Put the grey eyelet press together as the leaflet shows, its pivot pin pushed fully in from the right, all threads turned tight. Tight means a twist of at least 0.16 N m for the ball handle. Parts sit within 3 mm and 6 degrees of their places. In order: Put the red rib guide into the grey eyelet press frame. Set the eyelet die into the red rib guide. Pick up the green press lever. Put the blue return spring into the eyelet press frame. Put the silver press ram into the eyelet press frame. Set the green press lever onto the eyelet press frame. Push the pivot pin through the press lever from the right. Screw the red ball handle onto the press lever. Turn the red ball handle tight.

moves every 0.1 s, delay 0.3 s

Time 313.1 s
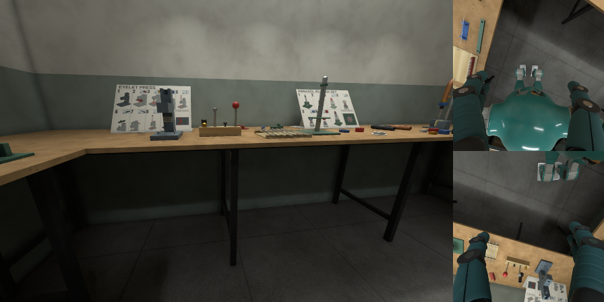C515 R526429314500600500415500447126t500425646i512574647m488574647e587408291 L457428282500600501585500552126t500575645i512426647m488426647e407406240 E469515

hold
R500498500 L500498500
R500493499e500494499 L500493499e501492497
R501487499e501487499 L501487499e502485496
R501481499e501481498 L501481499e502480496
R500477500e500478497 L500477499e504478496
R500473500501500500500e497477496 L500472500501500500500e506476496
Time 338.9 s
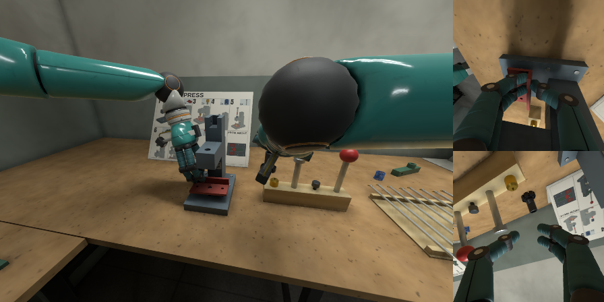C523 R530531329526548584414472543029t500477645i512522646m488522646e588497270 L480553336529594480521514597000t500509645i512493646m488492647e408489297 E511523

hold
hold
L500499499
L499500499
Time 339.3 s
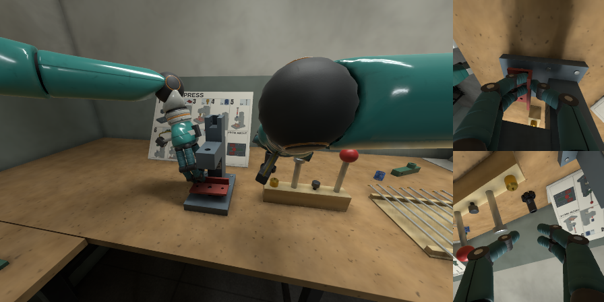C523 R530531329526548584414472543029t500477645i512522646m488522646e588497270 L480553336529594480521515597000t500510645i512493646m488493647e408489297 E511523

L499501499501500500500
L500502500501500501500
L500502500500500502500
L501502500500500502500
L500503500
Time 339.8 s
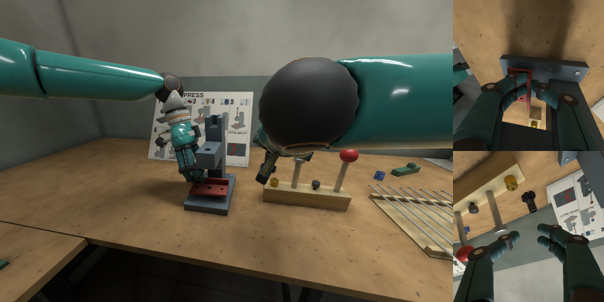C523 R530531329526548584414472543029t500477645i512522646m488522646e588497270 L480554335528594481521514597000t500510645i512493646m488493647e408490297 E511523

L500503500500500501500
L500504500
L500504500e501498501
L500504500
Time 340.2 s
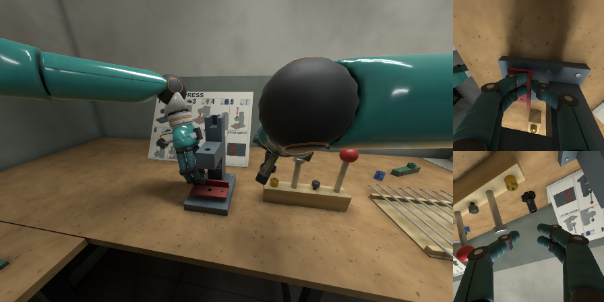C523 R530531329526548584414472543029t500477645i512522646m488522646e588497270 L480555335526595481521514597000t500510645i512493646m488493647e409490297 E511523

L500503500
L500503499
hold
hold
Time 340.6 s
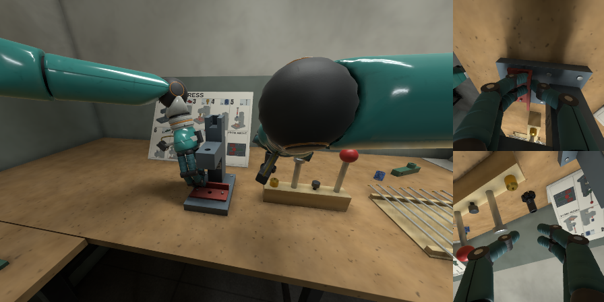C523 R530531329526548584414472543029t500477645i512522646m488522646e588497270 L480557335525595481520514597000t500510645i512493646m488493647e410490298 E511523

L500499500
hold
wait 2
L500500500t500488495i500511495m500514493
Lt500498499i500502499m500502499
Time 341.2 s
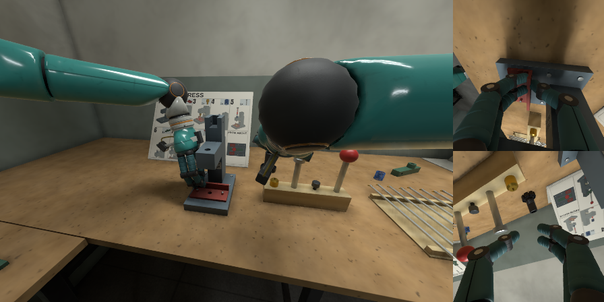C523 R530531329526548584414472543029t500477645i512522646m488522646e588498270 L480557335525595481520514597000t500510645i512493646m488493647e410490298 E511523

Lt500501500i500499500m500499500
Lt500502500i500498500m500498500
Lt500503500i500497500m500497500
Lt500503500i500497500
hold
Li500498500m500497500
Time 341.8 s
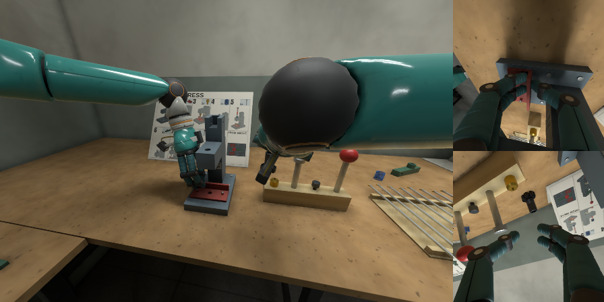C523 R530531329526548584414472543029t500477645i512522646m488522646e588498270 L480557335525595481520514597004t500512645i512490646m488490647e410490298 E511523

Li500498500
Lt500501500
R499501497 L498497500
R497504488 L493490501i500499500
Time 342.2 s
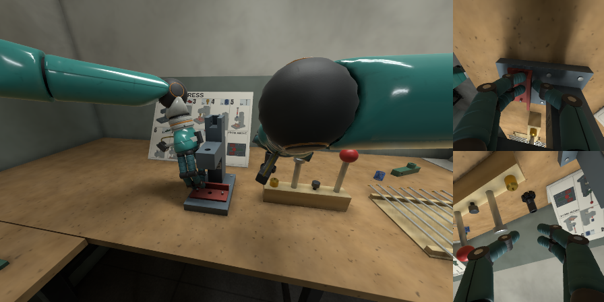C523 R530531329526548584414472543029t500477645i512522646m488522646e588497270 L480557335525595481520514597010t500515645i512487646m488487647e410490298 E511523

R493510478 L485480500500498500500t500507500i500493500m500493499
R490518471 L474472498499494501500t500512500i500488500m500488499
R491525475501501500500 L470470498497486504500m500489500
R498528493e495513495 L478474498495472507500
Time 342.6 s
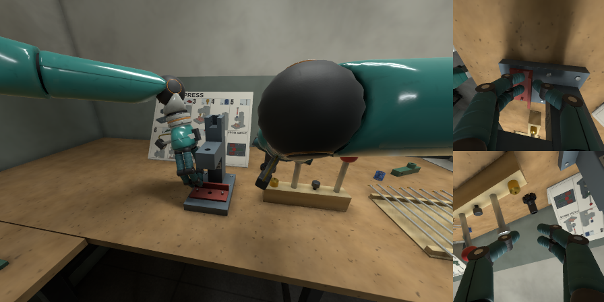C523 R529532326526548584414472543029t500477645i512522646m488522646e588498270 L478554335525595481520514597013t500516645i512486646m488486647e408489297 E511523

R503527509 L487477500493461509500
R506521515 L490480501492456510500e491483498
R504515513 L490480501491455510500e493482498
R502506507 L490479500492455510500e494484499
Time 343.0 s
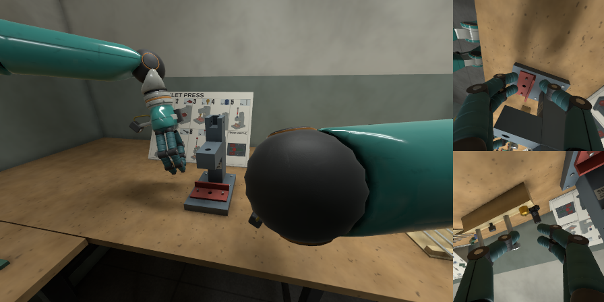C523 R527543319527547584415472544029t500477645i512522646m488522646e585506268 L468542335524596484489519597035t500527645i512475646m488475647e398482295 E511523

L490479500492454510500e495485499
L490481500492454510500e495486498
L490479501493454509500e496484498
L490481500493454508500
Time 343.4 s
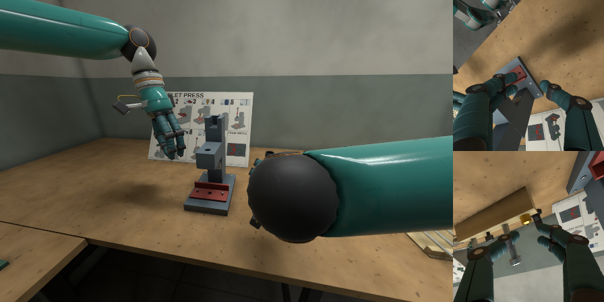C523 R528548323527548584415472544029t500477645i512522646m488522646e585507267 L463533335520597487428524565036t500527645i512474646m488474647e395474294 E511523

R500501500 L490480500494454507500
L490479500495454508500
L490479500496453508500
L490480500496453507500
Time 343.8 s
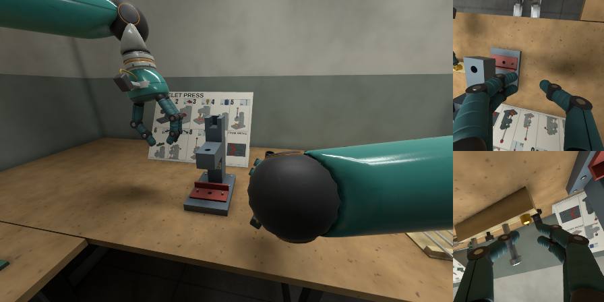C523 R528548323527548584415472544029t500477645i512522646m488522646e585507267 L459525335517598489401517502036t500527645i512474646m488474647e392468292 E511523

L490480501496453507500e497484497
L490480501496453507500e498482497
L490479500496453506500
L490480500497453505500
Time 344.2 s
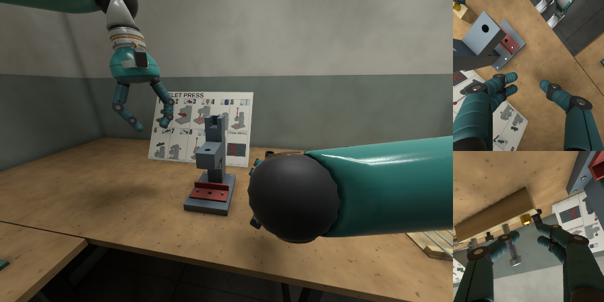C523 R528548324527548584415472544029t500477645i512522646m488522646e585507267 L454516335513599493423505437036t500527645i512474646m488474647e390463291 E511523

L490480500499454505500
L490479500499453505500
L490479501500453504500
L490480501500453504500
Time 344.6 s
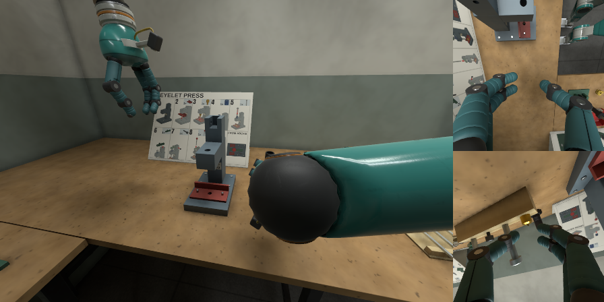C523 R528548324527548584415472544029t500477645i512522646m488522646e585507266 L450508335509600495482497402036t500527645i512474646m488474647e389457289 E511523

L490480500500454504500e498488496
L491482500500456504500e500487497
L493485500499463504500e501489498
L495488501500473503500e501494499
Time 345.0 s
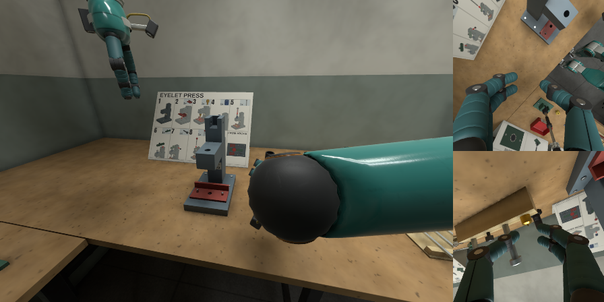C523 R528548324527548584415472544029t500477645i512522646m488522646e585507266 L445498335505600499550497413036t500527645i512474646m488474647e387452287 E511523

L496494500500484502500e501497500
L498497500500493500500
hold
L500500500500500500500
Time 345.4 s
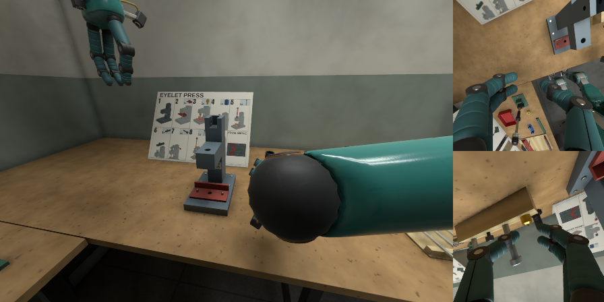C523 R528548324527547584415472544029t500477645i512522646m488522646e585507267 L442493335500600500585500447036t500527645i512474646m488474647e387448286 E511523

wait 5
R499500500
hold
hold
R502504504499499500500
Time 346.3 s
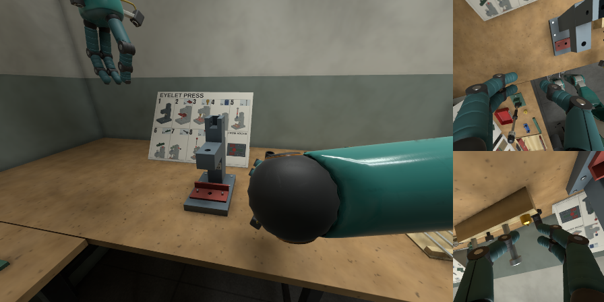C523 R528548324527548584415472544029t500477645i512522646m488522646e585507266 L442492335500600500586500450036t500527645i512474646m488474647e387447286 E511523

R504509508
R504510510
R504509510
R503508509
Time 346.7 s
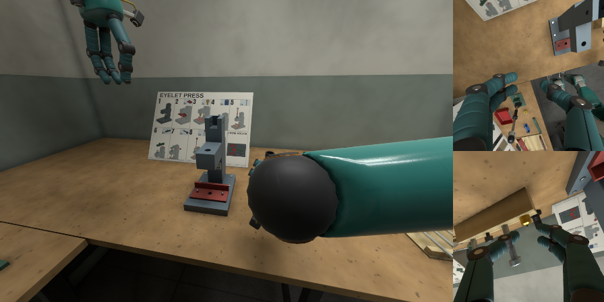C523 R528549324526548584414472543029t500477645i512522646m488522646e585507266 L442492335500600500586500450036t500527645i512474646m488474647e387447286 E511523

R503507508
R501504505
hold
R500500500
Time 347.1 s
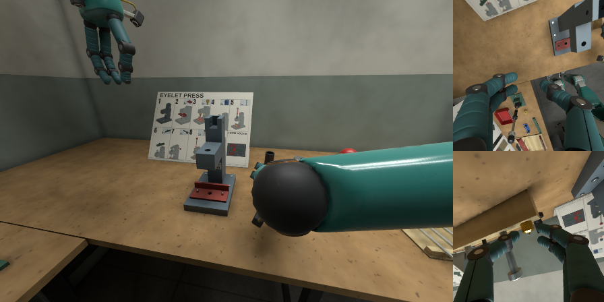C523 R530553329526548584414472543029t500477645i512522646m488522646e585508266 L442492335500600500586500450036t500527645i512474646m488474647e387447286 E511523

Rt500503500i500497500m500497500
Rt500504500i500496500m500496500
Rt500504500
Rt500504500i500496500m500496500
Rt500504500i500496500m500496500
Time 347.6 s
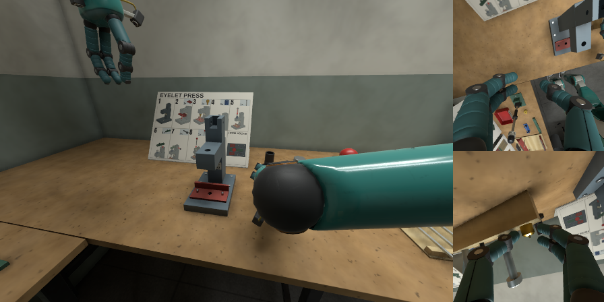C523 R530554330526548584414472543028t500477645i512522646m488522646e585508266 L442492335500600500586500450036t500527645i512474646m488474647e387447286 E511523

Rt500504500i500496500m500496500
Rt500499500i500499500m500496500
Ri500501500m500496500
Rm500496500
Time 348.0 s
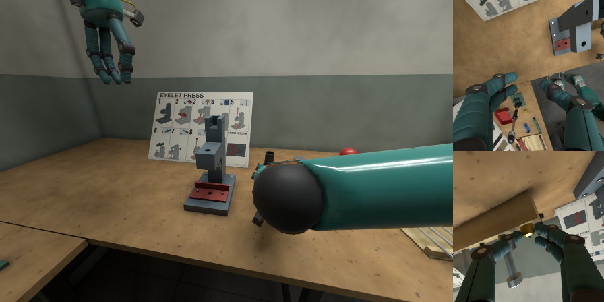C523 R530554330526548584414472543018t500482645i512517646m488517646e585508266 L442492335500600500586500450036t500527645i512474646m488474647e387447286 E511523

Rm500496500
Rm500496500
Rm500496500
Rm500496500
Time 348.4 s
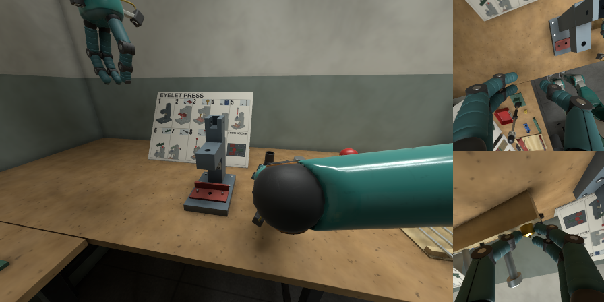C523 R530554330526548584414472543017t500481645i512518647m488512646e585508266 L442492335500600500586500450036t500527645i512474646m488474647e387447286 E511523

Rm500496500
Rt500502500i500499500m500499500
Rt500507498i500495499m500497499
Rt500505500i500495500m500498500
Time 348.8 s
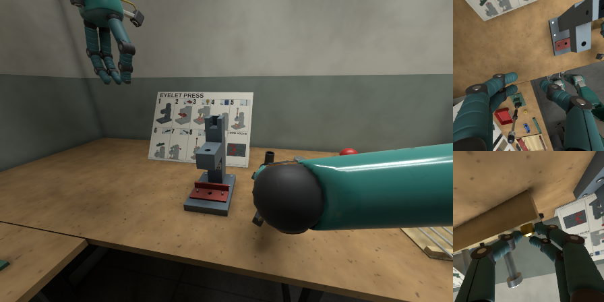C523 R530554330526548584414472543015t500481645i512518646m488508646e585508266 L442492335500600500586500450036t500527645i512474646m488474647e387447286 E511523

Rt500501500i500499500m500499500
Rt500505498i500496498m500497499
Rt500510496i500492497m500494497
Rt500512495i500490496m500492496
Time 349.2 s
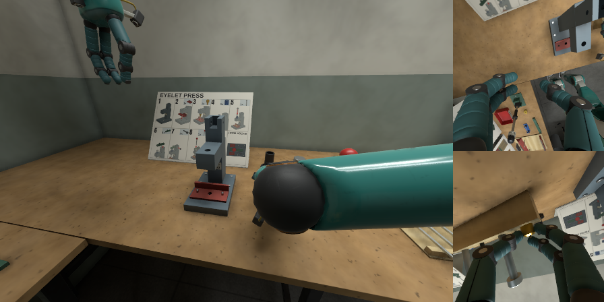C523 R530554330526548584414472543011t500483645i512517647m488505646e585508266 L442492335500600500586500450036t500527645i512474646m488474647e387447286 E511523

Rt500512495i500489496
Ri500488496m500498500
Ri500489496m500498500
hold
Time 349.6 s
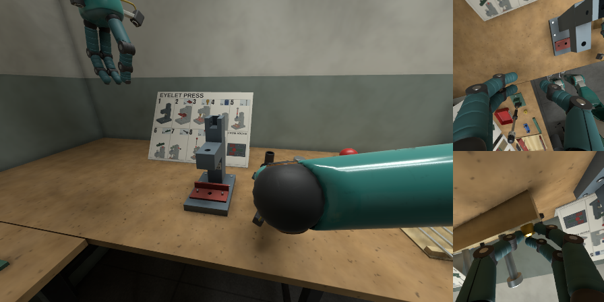C523 R530554330526548584414472543007t500485645i512517646m488500644e585508266 L442492335500600500586500450036t500527645i512474646m488474647e387447286 E511523

R499499500
R499491500
R499482500
R496474495497502501500
R491472487493505502500t500510496i500487495e492490511
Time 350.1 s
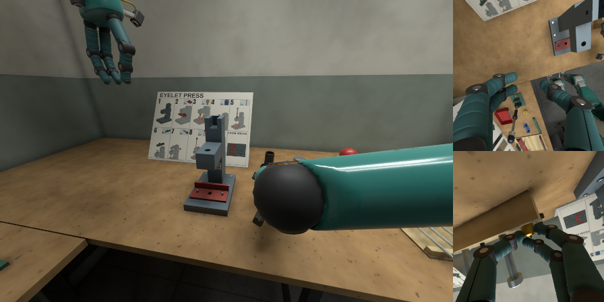C523 R530554330526548584414472543005t500485645i512517646m488497643e585508266 L442492335500600500586500450036t500527645i512474646m488474647e387447286 E511523

R481476473485511503500e475497514
R471482461479515504500e460492520
R469488460482510500500e457463530
R473491466488504494500e458443532 L500500500
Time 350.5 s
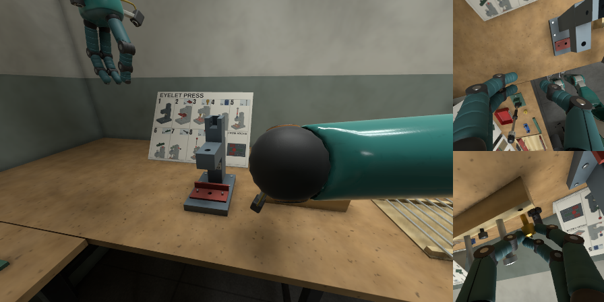C523 R528544327528553580416473547004t500486644i512517647m488497643e585504268 L442492335500600500586500450036t500527645i512474646m488474647e387447286 E511523

R477494470492501491500e456446524
R473508481504497493500e451465514
R467524496518492496500e443482506
R466529510522493500500e443491500
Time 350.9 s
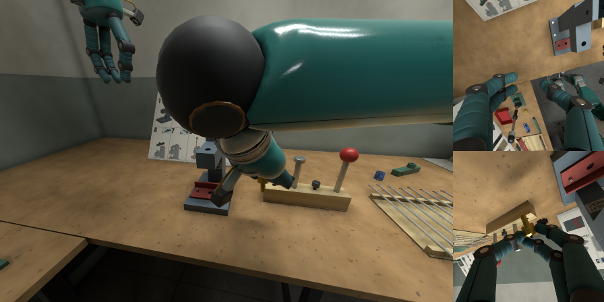C523 R516538311538570561424486563004t500486644i512517647m488497643e568491279 L442492335500600500586500450036t500527645i512474646m488474647e387447286 E511523

R467523518519496504500e450496495
R467515517511498504500e462503492
R467507512504499503500e471507492
R470502508e478506493
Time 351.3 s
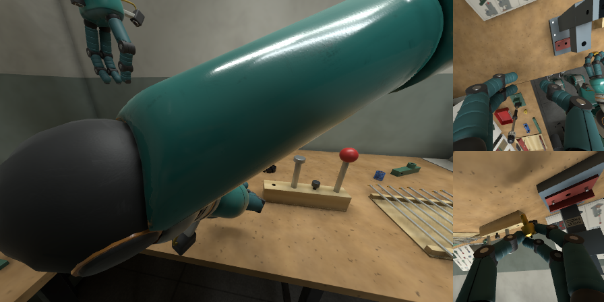C523 R503545308537554575418481554004t500486644i512517647m488497643e545480283 L442492335500600500586500450036t500527645i512474646m488474647e387447286 E511523

R475501506e481504493
R485501504
hold
R499500500
